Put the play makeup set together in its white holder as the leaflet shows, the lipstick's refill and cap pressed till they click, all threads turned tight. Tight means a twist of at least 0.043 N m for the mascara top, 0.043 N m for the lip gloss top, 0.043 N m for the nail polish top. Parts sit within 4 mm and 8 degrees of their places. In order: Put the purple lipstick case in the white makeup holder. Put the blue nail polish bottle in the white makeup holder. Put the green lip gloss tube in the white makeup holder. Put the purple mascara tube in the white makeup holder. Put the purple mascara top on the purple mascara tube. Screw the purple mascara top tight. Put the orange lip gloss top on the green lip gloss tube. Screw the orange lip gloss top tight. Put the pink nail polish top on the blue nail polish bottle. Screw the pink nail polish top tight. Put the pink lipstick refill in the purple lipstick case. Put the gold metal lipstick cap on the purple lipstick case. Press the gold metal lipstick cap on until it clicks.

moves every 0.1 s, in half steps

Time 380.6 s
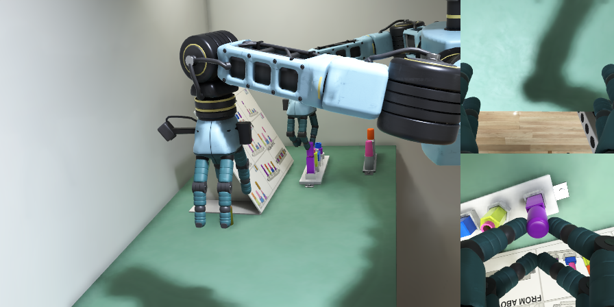C517 R540613655501600499439499421014t518485631i519515630m481506628r481494627e615549663 L489579464500600500526500597112t519566631i519434631m481434631r481566631e551536421

R520504515500652500500
R523504513500652500500
R525504507502652500500
R526504503502654500500
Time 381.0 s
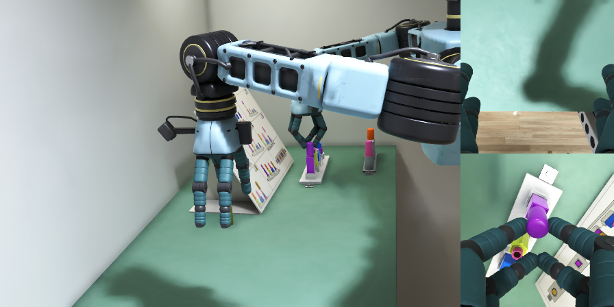C517 R543613657500600499400500491014t518485631i519515630m481506628r481494627e619549662 L489579464500600500526500597112t519566631i519434631m481434631r481566631e551536421

R525504497502654500500
R523504493500654500500
R522504489500652500500
R520504484500652500500
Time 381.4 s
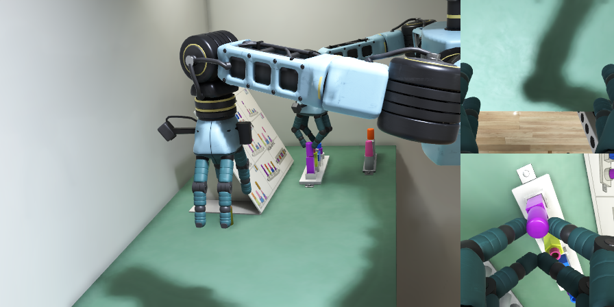C517 R546613655499600499426499568014t518485631i519515630m481506628r481494627e622549662 L489579464500600500526500597112t519566631i519434631m481434631r481566631e550536421

R516504482500652498500
R511504477500652498500
R507504477500654498500
R501504476500654498500
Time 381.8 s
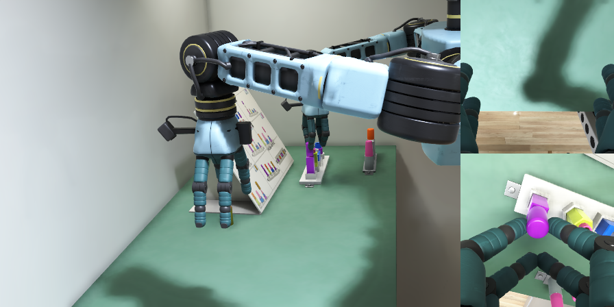C517 R548613652499600500500500600014t518485631i519516631m481506628r481494627e624549662 L489579464500600500526500597112t519566631i519434631m481434631r481566631e550536421

R497504475500654498500
R493504477500648498500
R492504483500626498500
R492504487500598498500
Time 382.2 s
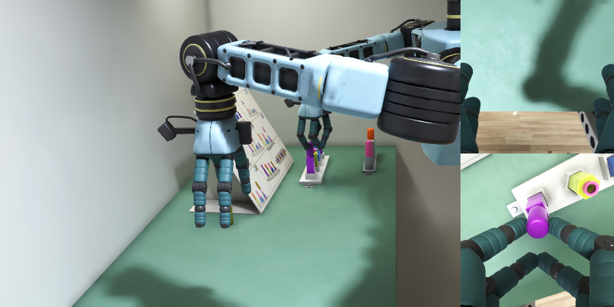C517 R546613649500600501570499572014t518486631i519516631m481506628r481494627e622550662 L489579464500600500526500597112t519566631i519434631m481434631r481566631e550536421

R495504493500562500500
R499504496500534500500t500511496i499482493
hold
hold
